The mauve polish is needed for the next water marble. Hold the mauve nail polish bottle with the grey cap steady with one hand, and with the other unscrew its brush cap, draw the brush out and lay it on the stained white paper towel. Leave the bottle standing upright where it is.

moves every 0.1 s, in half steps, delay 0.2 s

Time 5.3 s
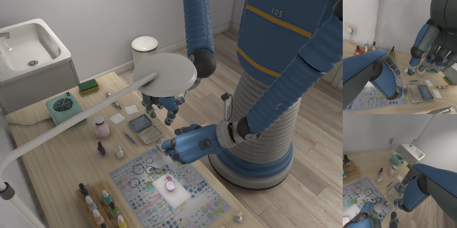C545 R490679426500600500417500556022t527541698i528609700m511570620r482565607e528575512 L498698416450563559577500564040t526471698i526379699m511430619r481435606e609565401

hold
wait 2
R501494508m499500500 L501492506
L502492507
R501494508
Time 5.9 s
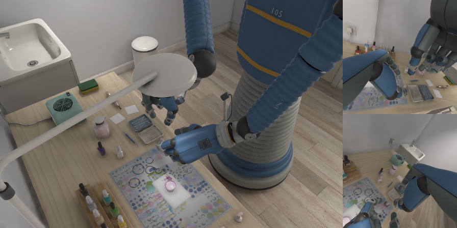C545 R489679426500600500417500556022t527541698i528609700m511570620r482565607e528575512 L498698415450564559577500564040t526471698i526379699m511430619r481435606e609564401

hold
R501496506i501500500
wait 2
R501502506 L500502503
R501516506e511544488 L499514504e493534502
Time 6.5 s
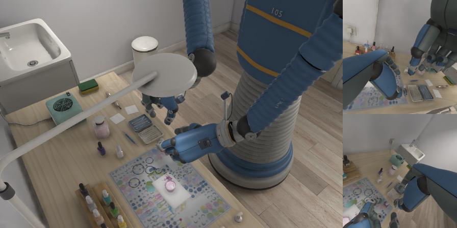C545 R489679427500600500417500556022t527541698i529609700m510570620r482565607e528574513 L498698416450564559577500564040t526471698i526379699m511430619r481435606e609564401

R501536506e511564488 L501534506e493552502
R502554504e511580488 L502552504e494570501
R502560504e511582488 L502560504e496578499
R500554503e511578488 L500554503e497576498
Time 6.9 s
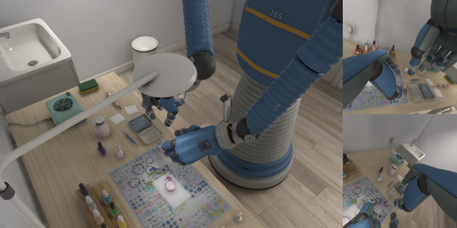C545 R489683427500600500417500556022t527541698i529609700m510570620r482565607e528577513 L498702416451564559577500564040t526471698i526379699m511430619r481435606e608566402

R502544504e510572490 L499544504e498566499
R502528504 L499526504
hold
hold
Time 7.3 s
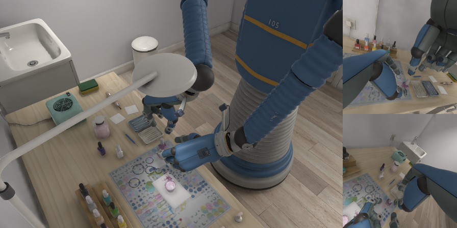C545 R489693427500600500417500556022t527541698i529609700m510570620r482565607e528587513 L498712416450563559577500564040t526471698i526379699m511430619r481435606e608577401

hold
hold
hold
Lt500495500
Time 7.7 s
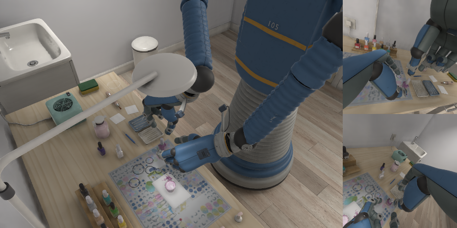C545 R490694427500600500417500556022t527541698i529609700m510570620r482565607e528589513 L498712416450564559577500564040t526471698i526379699m511430619r481435606e608578401

R501500506t500504500i500496500 L501502506t500491500i501508501
R501504506 L497508510t500491500i501510501
R502514504i500496500 L491520516t500493499i500503500
R502522504500498500500t500499500i499500500 L485530521t501485497i501512497m500500496r500500497
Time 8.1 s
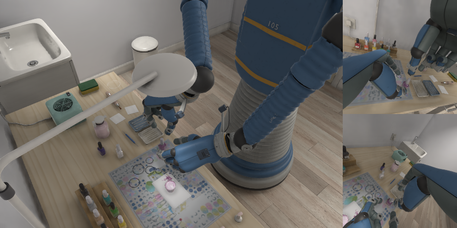C545 R490694427500600500417500556019t527543698i529607700m510570620r482565607e528589513 L498713416450564559577500564032t526464698i527383700m511430619r481435606e608579402

R503530502t500506499i501493498m500500498r500500498 L483540527t500499500i500503500m500500501r500500501
R503534502t499502500i500498500m499500500r500499500 L480542530m500500501r500500501
R503534502t500506499i501493499m499500499r500500499 L480536530
R503530502t501516496i502484496m500500495r500500496 L481530529t500503500
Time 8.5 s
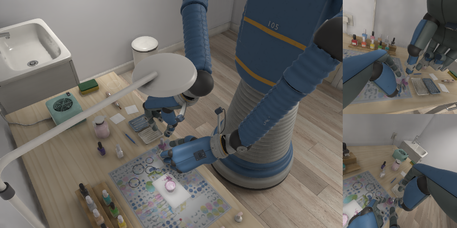C545 R490699427500600500417500555013t527547697i530602699m510570619r482565606e528592512 L495719419451563560577500564019t527456697i528391700m511430618r482435606e605584403

R503522502t500502500i500498500m500501500r500501500 L486518522
R505514504500500500500t499493502i499508502m499500503r500500502 L492510514
R502506504m499500503 L496502509
Rt500495501m499500501
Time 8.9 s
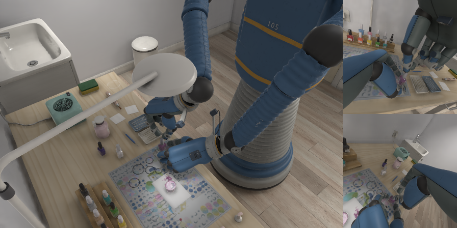C545 R490704426500600500417500555000t527557695i531592697m509570616r482565604e529596511 L492724423451563560577500564025t526461698i527389700m511430619r482435607e602590405

Ri500502500
hold
R501496506i501502500
Rm499500500
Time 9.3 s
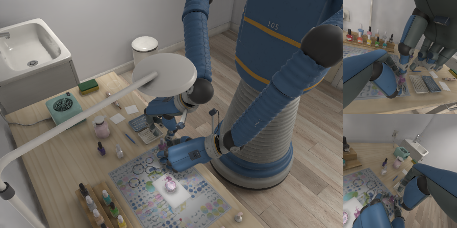C545 R490705426500600500417500555013t526547698i531601700m508570620r482565606e530597511 L492725424450564559577500564025t526461698i527389700m511430619r481435607e601590406

Ri501501500
hold
hold
Rm499500500
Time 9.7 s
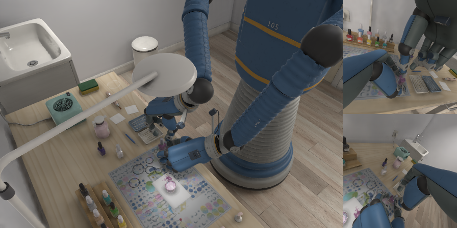C545 R490705427500600500417500555014t526547698i532602700m508570620r482565606e529597511 L492725424450564559577500564025t526461698i527389700m511430619r482435607e601590406

hold
hold
Ri500501500m499500500
Ri501501500
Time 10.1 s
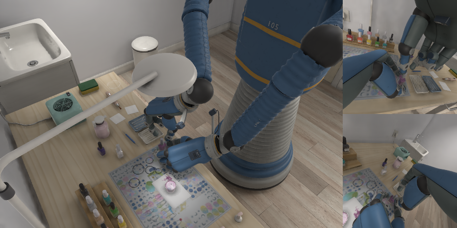C545 R490705427500600500417500555014t526547698i533602700m507571620r482565606e529597511 L492725424450564559577500564025t526461698i527389700m511430619r482435607e601590406

Rm498499500
hold
Ri500501500
Ri501501500m499500499
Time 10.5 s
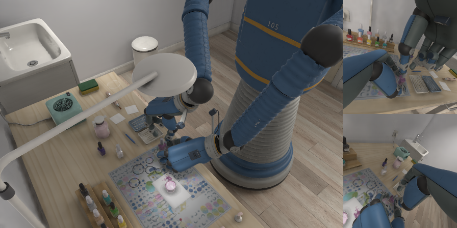C545 R490705427500600500417500555013t526547698i534602699m506570620r482565606e529597511 L492725424450564559577500564025t526461698i527389700m511430619r481435607e601590406

Rm498500499
hold
Ri500501500m498500500
R502498504i501501500 Lt500495500i501507500
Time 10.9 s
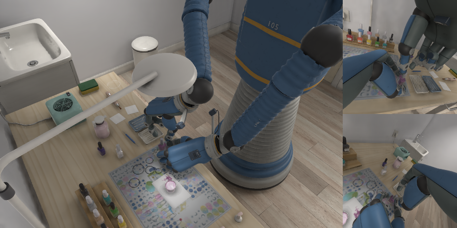C545 R490705427500600500417500555013t526547698i536602699m504570620r482565606e529597511 L492725424450564559577500564025t526461698i527389700m511430619r482435607e601590406

R502504504
R502510504 Li501507499
R501516506 Lt500497500i500506500
R501520506 Lt500497500i500505500
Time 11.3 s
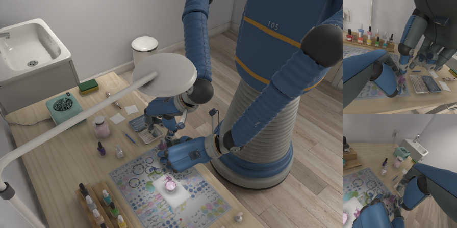C545 R490705426500600500417500555014t526547698i537603699m503570620r482565606e530597511 L492725424450564559577500564018t527457698i528395700m511430619r482435607e601590406

R501520506 Lt500497500i500505500
R502518504 Lt500496500i501506500
R500512503 Lt499500500i500501500
R502508504 Lt500496499i501505498m500500499r500500498
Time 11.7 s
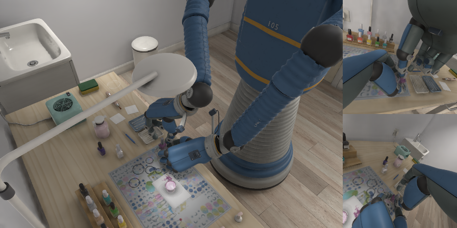C545 R490709427501600501417500555014t526547698i537603699m503570620r482565606e530600510 L492725424450564559577500564012t527454698i529401700m511430619r482435607e601590406

Lt501490497i502510496m500501495r500500495
Lt501486497i502513496
Lm500501495r500500495
L500496503m500500495r500500495
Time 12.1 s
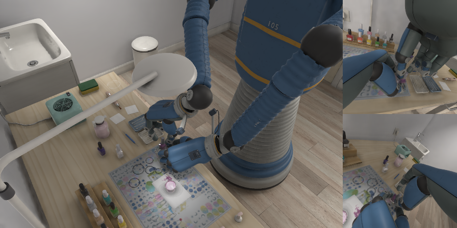C545 R490711427500600500417500555014t526547698i537603699m503570620r482565606e531602510 L492725424450564559577500564010t526453698i529403699m511431616r482435603e601590406

Lm500500495r500499495
R499494504 Lt502488497m500500495r500499496
R499486504 Lm500500495r500499496
R500472507 Lm500500495r500499496
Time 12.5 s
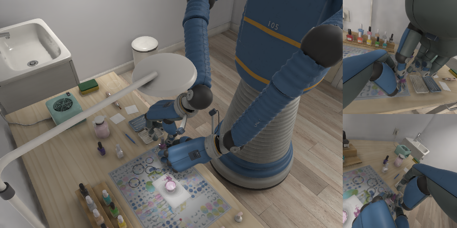C545 R490711427500600500417500555014t526547698i537603699m503570620r482565606e531601510 L492725424450564559577500564009t526452698i529403700m511431610r481435597e601590406

R496456512 Lm500500495r500499496
R489444522
R478440536 Lm500498498r500498498
R470444547
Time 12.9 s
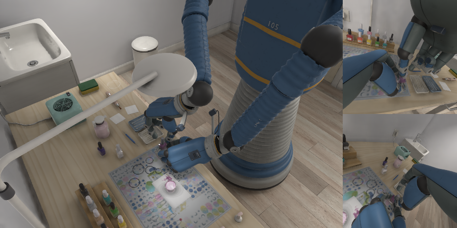C545 R490707427500600500417500555014t526547698i537603699m503570620r482565606e529599511 L492725424450564559577500564009t527452698i529403700m511431603r481433591e601590406

R464454555 Lm500498499
R465466554
R474478543
R484486528
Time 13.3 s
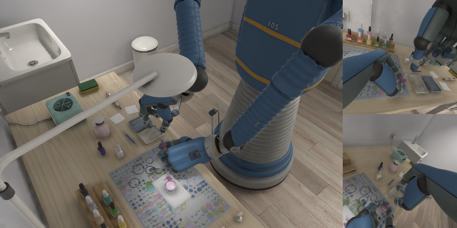C545 R484698434499600499416500555014t526547698i537603699m503570620r482565606e522589518 L492725424450564559577500564011t527452698i529403700m511428602r481431590e601590406

R492492514
hold
hold
hold
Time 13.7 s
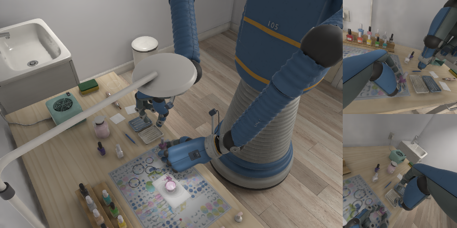C545 R481696439500600500417500555014t526547698i537603699m503570620r482565606e517585522 L492725424450564559577500564011t527452698i529403700m511428601r481431590e601590406

Rt500499501i501502502m498500501
Rt500487503i504513504m498501513
Rt500465504i506533504m498515545
Rt501453500i509549499m502553569
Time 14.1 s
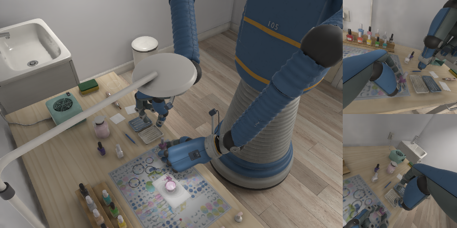C545 R481696439500600500417500555016t526545698i539605701m502570620r482565607e517585522 L492725424450564559577500564011t527452698i529403700m511428601r481431590e601590406

Rt501456496i506546495m496584559
Rt500470495i502528495m497566530
Rt500484496i498511497m503538505
Rm505520499
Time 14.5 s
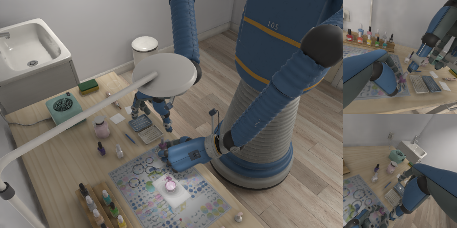C545 R481696439500600500417500555132t527493699i548662700m502639698r482565607e517585522 L492725424450564559577500564011t527452698i529403700m511428601r481431590e601590406

Ri498502499m506512499
Ri498503499
Rm502501500
hold
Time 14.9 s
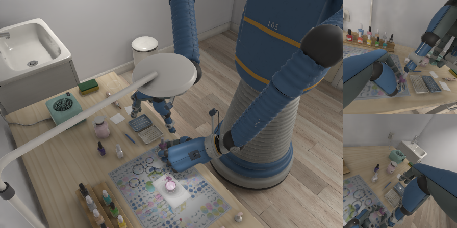C545 R481696439500600500417500555154t527483696i544663700m508667699r482565607e517585522 L492725424450564559577500564011t527452698i529403700m511428601r481431590e601590406

Ri498502499m501498500
Ri494502499m499469498
Ri490502499m498432477
Ri490503498m500417441
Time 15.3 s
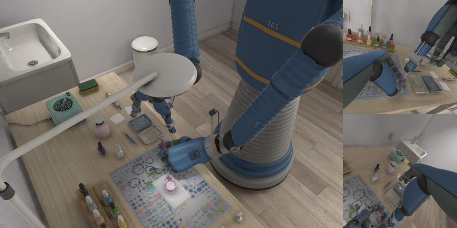C545 R481696439500600500417500555154t527482696i542664700m509665699r482565607e517585522 L492725424450564559577500564011t527452698i529403700m511428601r481431590e601590406

Ri490502498m503442435 Lt503488497
Rm502477456
Rm501494483
Rm501498490
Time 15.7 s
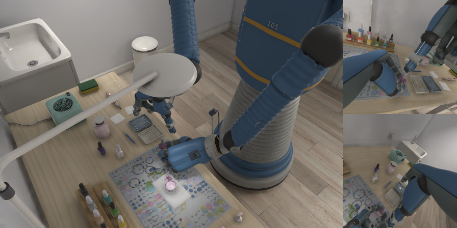C545 R481696439500600500417500555109t527482696i528662699m510572635r482565607e517585522 L492725424450564559577500564011t527452698i529403700m511428601r481431590e601590406

Rm500500493
Ri500506498
hold
Rt500511502i500497501
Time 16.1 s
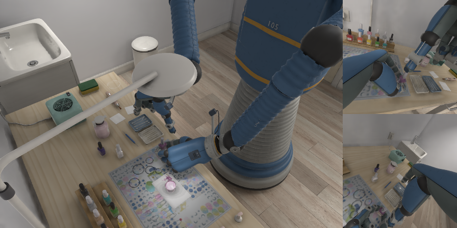C545 R481696439500600500417500555107t527482696i527661699m510570620r482565607e517585522 L492725424450564559577500564011t527452698i529403700m511428601r481431590e601590406

Rt500519502i500487501
Rt499517501
Rt499513500i499491499
Rt499513500i499490499
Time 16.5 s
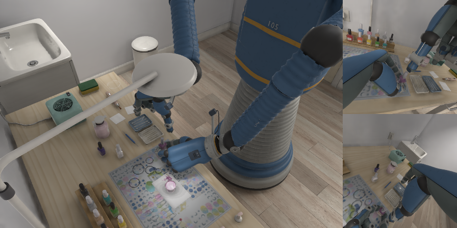C545 R481696439500600500417500555088t527497698i527652701m510570620r482565607e517585522 L492725424450564559577500564011t527452698i529403700m511428601r481431590e601590406

Rt500515500i500489500
Rt500513500i500488500
Rt500510500i500487500
Rt500509500i500488500
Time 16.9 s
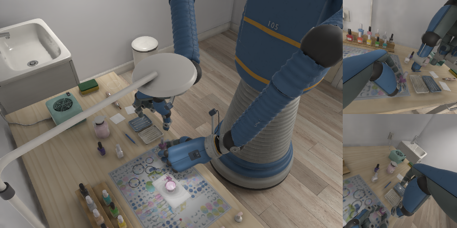C545 R481696439500600500417500555064t526515698i526639700m510570620r482565607e517585522 L492725424450564559577500564011t527452698i529403700m511428601r481431590e601590406

Rt500509500i500488500
Rt500508500i500488500
Rt500509500i500488500
Rt501509500i501488500
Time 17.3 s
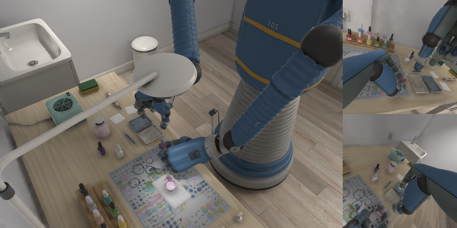C545 R481696439500600500417500555044t526527698i527623700m510570620r482565607e517585522 L492725424450564559577500564011t527452698i529403700m511428601r481431590e601590406

Rt500510500i501488500
Rt500511500i501488500
Rt500512500i500494500
Rt500505500i500495500
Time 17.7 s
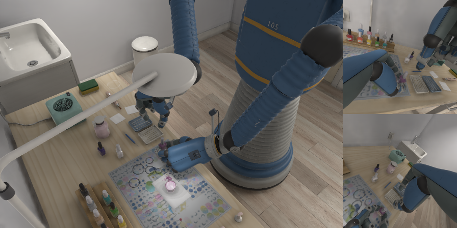C545 R481696439500600500417500555025t526538698i528609700m510570620r482565607e517585522 L492725424450564559577500564011t527452698i529403700m511428601r481431590e601590406

Rt500504500i500496500
Rt500500499i500498500
Rt501505499i501495499m500500498r500500498
Rt500501500i501498500m499500500r500499500
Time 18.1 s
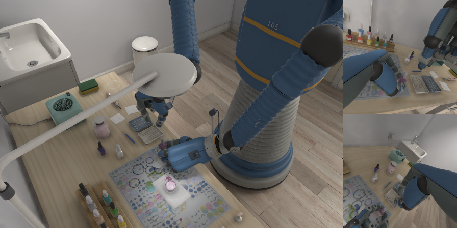C545 R481696439500600500417500555013t526547698i528602700m510570620r482565607e517585522 L492725424450564559577500564011t527452698i529403700m511428601r481431590e601590406

Rt500505499i501494498m500500498r500500498
Rt501509498i502490497m500499495r500500495
Rt500499500i500501500m500500501r500500501
Rt500501500i500500501m499500500r500500501
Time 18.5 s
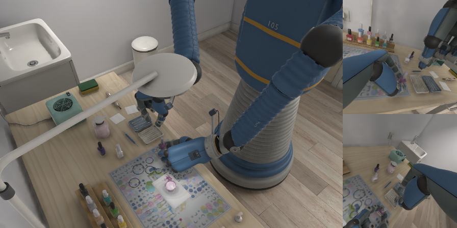C545 R481696439500600500417500555006t527551697i530596699m510570618r482565605e517585522 L492725424450564559577500564011t527452698i529403700m511428601r481431590e601590406

Rt500505499i500496499m500500496r500501497
Rt499497501i499504501m500500502r500500502
Rm500501504
Rm500501504
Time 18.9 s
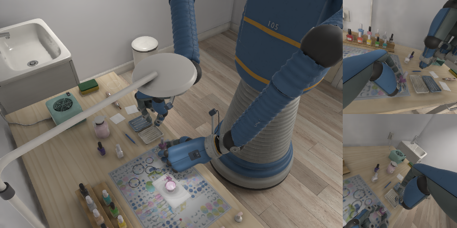C545 R481696439500600500417500555000t527556696i531592698m510570614r482565602e517585522 L492725424450564559577500564011t527452698i529403700m511428601r481431590e601590406

Rm500500501
Ri500501500
hold
hold
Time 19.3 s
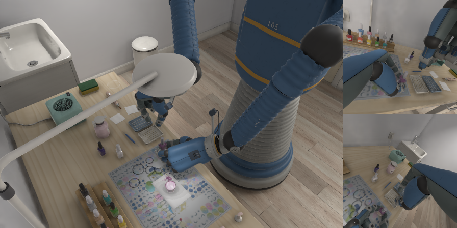C545 R481696439500600500417500555010t526549698i529600700m510570619r482564607e517585522 L492725424450564559577500564011t527452698i529403700m511428601r481431590e601590406

hold
hold
hold
hold
